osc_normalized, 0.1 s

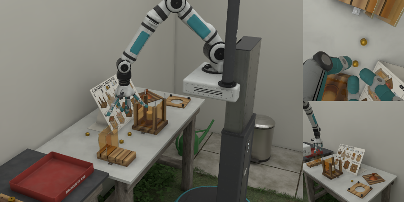R 454 304 226, 0 0 -100, 82 -57 0, 19, tips 0 -17 147, 113 -36 129, 10 14 147, -10 14 147, -109 -36 132. Base. Camera -481 1839 1073, 41 -82 -41, -89 -45 -1

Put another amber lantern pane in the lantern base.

[0.011, 0.158, 0.005, 0.004, -0.006, 0.189, 0.76, 0.000, 0.000, 0.000, 0.000, 0.000, 0.000, 0.000, 0.000, 0.000, 0.000, 0.000, 0.000, 0.000, 0.000, 0.000, 0.000, 0.000, 0.000]
